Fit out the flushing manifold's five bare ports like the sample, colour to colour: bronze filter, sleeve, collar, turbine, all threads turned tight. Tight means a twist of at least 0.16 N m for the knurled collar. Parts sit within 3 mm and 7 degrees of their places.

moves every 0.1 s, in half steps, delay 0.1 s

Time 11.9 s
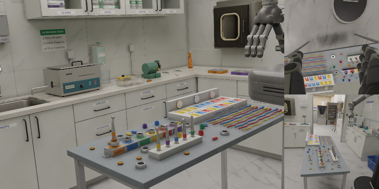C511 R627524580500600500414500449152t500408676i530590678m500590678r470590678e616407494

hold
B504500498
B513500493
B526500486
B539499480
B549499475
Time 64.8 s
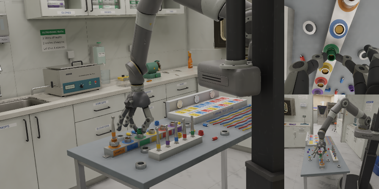C511 R491607609498600501416498555017t500478675i530595676m500518677r470602674e521454566

R500504500
hold
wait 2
Rt500514495m500479492r500505497
R500498500t500505499m500493498r500502499
Rt500499500m500501500r500501500
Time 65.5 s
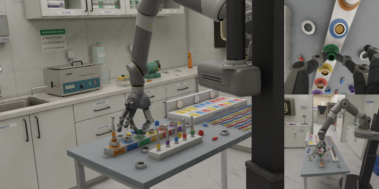C511 R491608609498600501416498555017t500478675i530595676m500519677r470602674e521454566

R500496500t500498500m500502500r500499500
R500484500t500497500m500503500e500490489
R501474503t500496500m500503500r500498501e502484488
R502474513t500487500i500514493m500513500r500510494e506488496
R504482531498500499500t500483500i500520489m500518500r500516489
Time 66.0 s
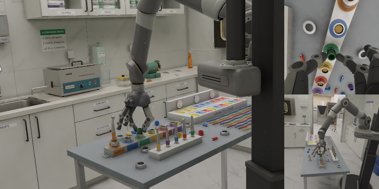C511 R491604610498600501416498555026t500474675i530595676m500523678r470601674e521451564

R505496562499500497500t500485500i500522486r500517488
R507504587i500515489r500514489
R508510601i500511491m500504500r500510492
R511512606500500500500
R511514606i500504496r500503497
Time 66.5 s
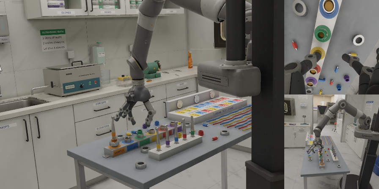C511 R492604631499600500416499555059t500458675i530621660m500540678r470623659e524461576

R509516605501500498500i500502498
R507516603r500501499
R507516603r500504496
R511518600i500501500
R510522591r500504496
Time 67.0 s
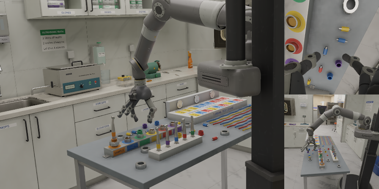C511 R495608659501600499416501555060t500458675i530624657m500540678r470622659e530482591

R505520563501500503500
R502516537r500503498
R499508515
hold
hold
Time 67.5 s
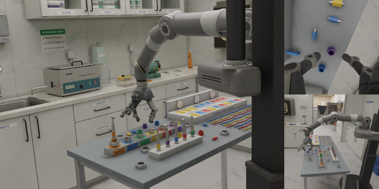C511 R496612672500600499416500555060t500458675i530625657m500540678r470624658e534493595

hold
hold
hold
R499500502
hold
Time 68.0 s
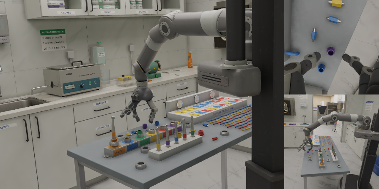C511 R496612672500600500416500555060t500458675i530625657m500540678r470625657e533493595

R500500500
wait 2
R501514498t500508500m500492500
R501526498t500511500m500489500
R501528498t500511500m500489500
R500522500t500511500m500489500
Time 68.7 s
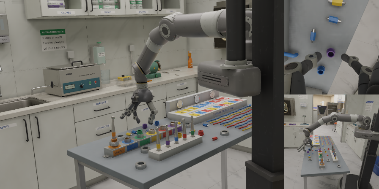C511 R496616672500600500416500555045t500464676i530625657m500533678r470625657e534496596

R502514501t500511500m500489500
R502508501t500511500m500489500
Rt500502500m500496499r500499501
Rt500509498i500497503m500487496r500495505
R500500500t500515494i500493506m500477490r500493506
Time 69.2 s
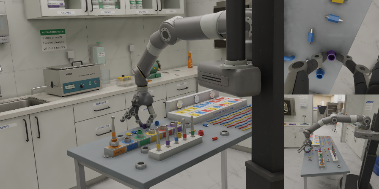C511 R496619672500600500416500555022t500476676i530625657m500521677r470624657e534499596

Rt500520492i500491507m500472488r500493506
Ri500492506m500474488r500492506
R500494500i500492506m500473488r500492506
R500482500i500492505r500492506
R503472497i500492505r500492505
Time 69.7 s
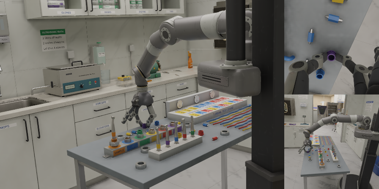C511 R496618672500600500416500555017t500478675i530613666m500518677r470613666e534497596

R520468486i500492505r500492505e490446488
R537466475i500492505r500494504e491426484
R556466463i500492505r500493504e507408488
R573466452i500493504r500495502e516400486
R582468445r500498501
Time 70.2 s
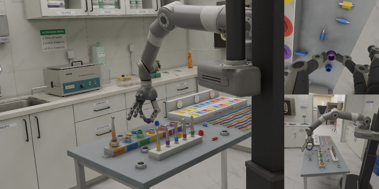C511 R506609665499600501416499555017t500478675i530601674m500518677r470602673e534475592

R586470440r500497501
R585474441r500496502
R582478445
R562490459
R539502474i500499500r500497501
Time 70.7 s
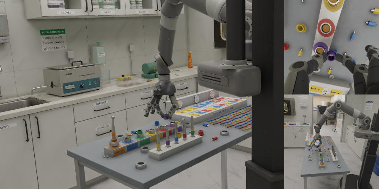C511 R528602650499600501416499555017t500478675i530598675m500518677r470597676e543455589

R517506489
hold
R501500498i500498501
hold
R500500500
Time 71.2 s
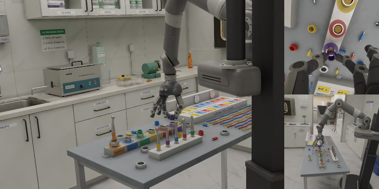C511 R532603647500600500416500555017t500478675i530596676m500518677r470594676e544454590

R500508500
R503516499501500503500
R503518499
R504516501
R502514501
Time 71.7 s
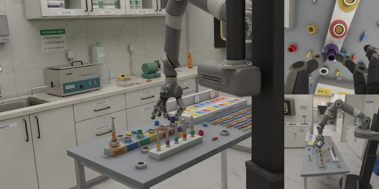C511 R532606647499600500416499555017t500478675i530595676m500518677r470594676e545456591

R500510500
R500506500
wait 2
R500500500t500511496m500484494
Rt500502499m500497499
R500498500t500499500m500501500
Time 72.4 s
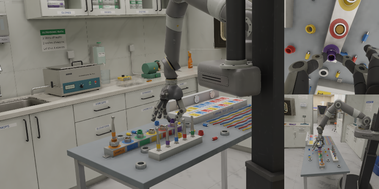C511 R532608647499600501416499555017t500478675i530595676m500519677r470594676e545457592

R500494500t500497500m500502500
R500484500t500496500m500503500
R503472499500504500500t500493500i500505497m500506500r500506497
R513466492500520500500t500485500i500517491m500516500r500516491
R532466482498540499500t500484501i500519489m500518501r500520488
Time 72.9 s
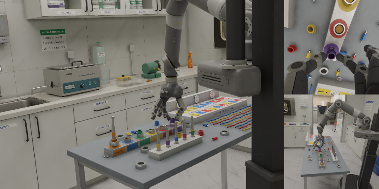C511 R532603647498600501418498558029t500472675i530597675m500524677r470597675e545453590

R557484467498560499500t500487501i500518489r500520488
R578504456498572499500i500511491r500516489e508478490
R588518451498576499500i500510491r500510492e511488498
R588526451498572499500i500507494
R581536453499550497500i500506495r500502498
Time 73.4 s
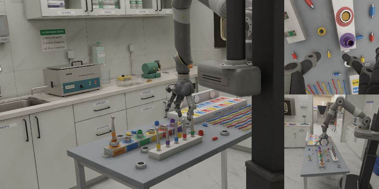C511 R551603636499600500468499595059t500458676i530620660m500540678r470622659e549447588

R569540461501524498500r500505496
R545538476500508500500r500505496
R519530488
R504518495
Rr500501499
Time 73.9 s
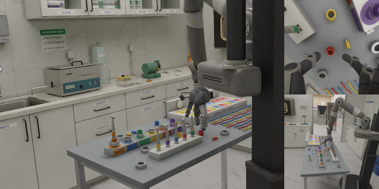C511 R564612629499600500485500599060t500458676i530624657m500540678r470624658e557451595

hold
hold
R502514501t500504500m500496500
R500526500t500512500m500488500
R500528500t500512500m500488500
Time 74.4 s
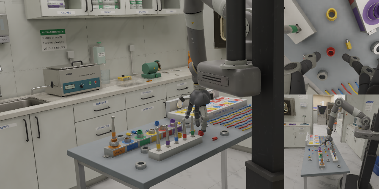C511 R564614629500600500485500599057t500459676i530624657m500539678r470623658e557453596

R502520501t500512500m500488500
R501514498t500512500m500488500
R500508500t500502500m500498500
Rt500506498i500498502m500491497r500499500
R500500500t500504500i500501500m500496500r500501499
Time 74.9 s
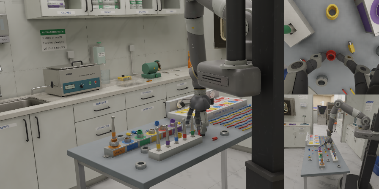C511 R564619629500600500485500599027t500473676i530624657m500524678r470623658e558456598

Rt500505500r500502498
Rt500500501m500501500
R500498500t500506497i500497502m500488495r500501499
R500496500t500513494i500494505m500477489r500497502
R500486500t500518492i500491507m500472487r500493505
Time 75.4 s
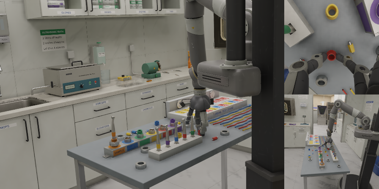C511 R564619629500600500485500599019t500477675i530621660m500519677r470620661e558456598

R498474499i500493506m500474488r500493506
R489456500t500517493i500495504m500473488r500495503
R473442503t500517494i500497502r500498501
R446444508r500497502
R422458510i500498501r500493504
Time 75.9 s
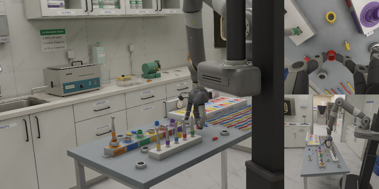C511 R560608629499600501485499599017t500478675i530609669m500518676r470609669e552447589

R409472512
R406482513e425514456
R404490512i500503498r500496502e430522460
R403494514r500495502e444522467
R410498512e453524472
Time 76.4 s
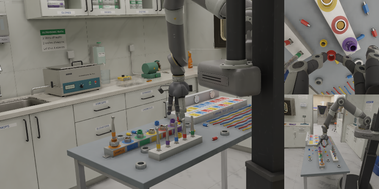C511 R534602633500600500485500599017t500478675i530604673m500518676r470602673e533450578

R419500511r500496502e461526479
R445506506500500500500r500496502e474522489
R469510504
R489508502
hold
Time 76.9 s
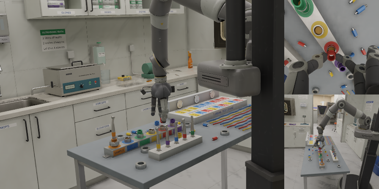C511 R518603635500600500485500599017t500478675i530604673m500518676r470595676e526456575

hold
hold
R502508501502500501500
R503518499
R503520499
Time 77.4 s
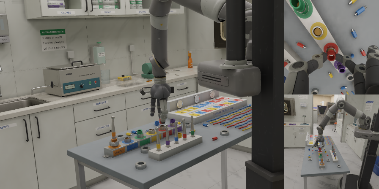C511 R518604635500600501485499599017t500478675i530605673m500518676r470595676e526456575

R501516498
R500512500
R500508500
R500504500
R502502501
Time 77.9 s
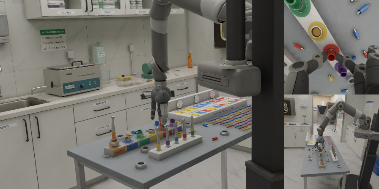C511 R518608635500600501485499599017t500478675i530605673m500518676r470595676e526459577

hold
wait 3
R500500500t500509497i500502499m500486495
R500498500t500499500i500501500m500499500
Rt500498500m500501500
R500496500t500497500m500502500
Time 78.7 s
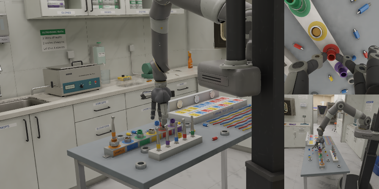C511 R519608635500600501485499599021t500476675i530605672m500520677r470595676e526458577

R500482500t500497500m500503500
R503470499500506500500t500492500i500506496m500509500r500509496
R516470491500530500500t500484500i500512491m500518500r500517491
R535478479500558500500t500484501i500510493m500517501r500521487
R557490467500582500500i500514489m500512501r500518487
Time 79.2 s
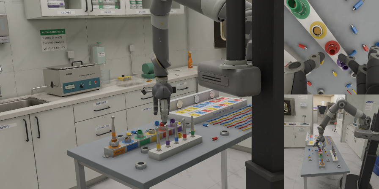C511 R522601632500600501508499600049t500463675i530610669m500535677r470609669e526453573

R574506459498594499500i500512490r500512491e493492485
R569528463497584501500i500508493r500509493e494510500
R551548472500564500500i500506495e495526515
R529550485500534500500m500501500r500503497e495530519
R511538493498510499500e498526518
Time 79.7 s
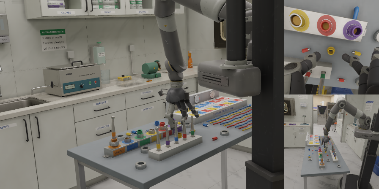C511 R537610624500600500568500573059t500457676i530617663m500540678r470624658e525456574

R503520499i500505496e498516510
R500506500i500505496r500504497
Ri500505496
Ri500504496r500503497
R500502500t500505500m500496500
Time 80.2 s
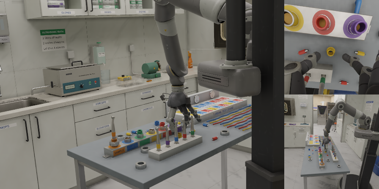C511 R538612624500600500569500573060t500457676i530623659m500540678r470625657e525458575

R500514500t500512500m500488500
R500524500t500512500m500488500
R500526500t500513500m500488500
R498520499t500513500m500488500
R499514497t500503499m500497499
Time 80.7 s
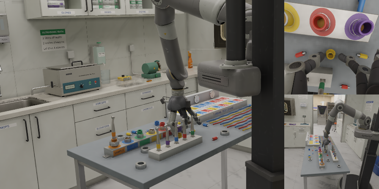C511 R538618624500600500569500573030t500472676i530621661m500526678r470625657e525462577

R501508498t500509497i500502498m500487496r500496504
Rt500505500i500504496m500495500r500500501
Rt500508498i500503498m500490497r500497502
Rt500513496i500499500m500481493r500496503
Rt500518492i500495504m500472487r500493506
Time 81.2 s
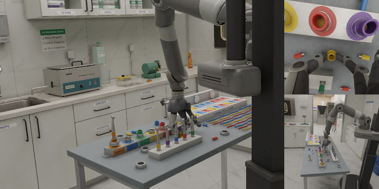C511 R538619624500600500568500573018t500478675i530621660m500519677r470619662e525463578

Ri500492506r500493505
R500496500t500519493i500492506m500472488r500495504
R500484500t500518493i500492506m500472487r500495504
R499470502i500492505r500494504
R496446501500492500500i500492505r500496502
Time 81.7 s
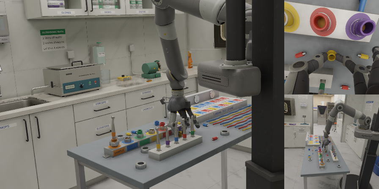C511 R538615624500600500569500573017t500479675i530610669m500519677r470609669e525460577

R484426498500484500500
R461428496500474500500i500493504
R436446496500468500500
R414468497501464498500
R404488495499464497500i500497501e465514462
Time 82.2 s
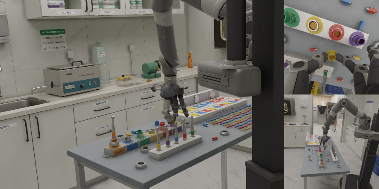C511 R524599623500600501548500588017t500479675i530600674m500519677r470602674e523450565

R404504495498464499500e465526473
R417514495500464500500i500497501
R443516499499472502500i500496502
R468516499499480502500
R489510500
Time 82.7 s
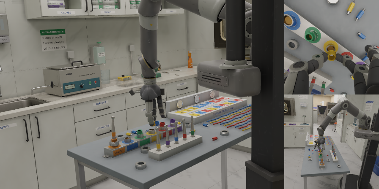C511 R505602622500600500521500598017t500479675i530596676m500519677r470602674e517456561

hold
R500498500
hold
R500502500502500501500
R501510498504500499500
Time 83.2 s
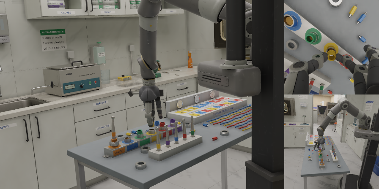C511 R505603622500600500520500598017t500479675i530595677m500519677r470602674e517456562

R499516496505500498500
R499516496
R500514500503500499500
R500512500
R500510500
